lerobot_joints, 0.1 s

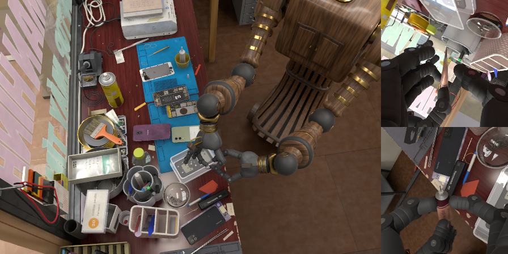R joints 58 -11 70 13 -94 106, 787 -53 194, 48 39 -79, 5 -91 -42, 13, tips 0 -18 129, 23 90 138, 0 13 131, -23 90 138. L joints 45 -10 75 45 -79 -113, 753 -32 175, 42 -80 -41, 70 58 -41, 25, tips 0 22 144, 23 -21 146, 0 -21 146, -23 -21 146. Torso joints 594. Camera 1149 165 1317, -36 -29 -89, -60 80 -2
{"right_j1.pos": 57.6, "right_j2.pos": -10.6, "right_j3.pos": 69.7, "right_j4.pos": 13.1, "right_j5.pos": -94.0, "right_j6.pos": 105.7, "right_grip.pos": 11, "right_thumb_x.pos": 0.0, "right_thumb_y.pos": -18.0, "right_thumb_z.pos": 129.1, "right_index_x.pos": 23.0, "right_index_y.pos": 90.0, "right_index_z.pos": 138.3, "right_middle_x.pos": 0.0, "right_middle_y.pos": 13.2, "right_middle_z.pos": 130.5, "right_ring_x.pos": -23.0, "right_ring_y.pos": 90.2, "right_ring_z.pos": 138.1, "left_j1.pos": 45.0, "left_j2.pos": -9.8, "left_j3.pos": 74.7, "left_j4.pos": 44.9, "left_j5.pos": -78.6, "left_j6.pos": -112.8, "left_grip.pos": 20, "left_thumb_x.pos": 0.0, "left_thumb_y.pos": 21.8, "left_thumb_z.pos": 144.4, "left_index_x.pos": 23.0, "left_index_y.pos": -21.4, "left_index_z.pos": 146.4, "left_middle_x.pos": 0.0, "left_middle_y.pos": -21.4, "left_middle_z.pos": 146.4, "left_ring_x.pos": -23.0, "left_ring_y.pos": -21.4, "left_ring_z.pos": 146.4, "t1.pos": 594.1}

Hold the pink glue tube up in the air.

{"right_j1.pos": 57.6, "right_j2.pos": -10.7, "right_j3.pos": 69.6, "right_j4.pos": 13.1, "right_j5.pos": -94.0, "right_j6.pos": 105.7, "right_grip.pos": 0, "right_thumb_x.pos": 0.0, "right_thumb_y.pos": -16.0, "right_thumb_z.pos": 128.2, "right_index_x.pos": 23.0, "right_index_y.pos": 90.3, "right_index_z.pos": 138.0, "right_middle_x.pos": 0.0, "right_middle_y.pos": 9.0, "right_middle_z.pos": 128.0, "right_ring_x.pos": -23.0, "right_ring_y.pos": 90.5, "right_ring_z.pos": 137.8, "left_j1.pos": 45.3, "left_j2.pos": -10.3, "left_j3.pos": 73.6, "left_j4.pos": 44.5, "left_j5.pos": -77.8, "left_j6.pos": -113.2, "left_grip.pos": 21, "left_thumb_x.pos": 0.0, "left_thumb_y.pos": 22.5, "left_thumb_z.pos": 144.3, "left_index_x.pos": 23.0, "left_index_y.pos": -21.6, "left_index_z.pos": 146.4, "left_middle_x.pos": 0.0, "left_middle_y.pos": -21.6, "left_middle_z.pos": 146.4, "left_ring_x.pos": -23.0, "left_ring_y.pos": -21.6, "left_ring_z.pos": 146.4, "t1.pos": 594.2}
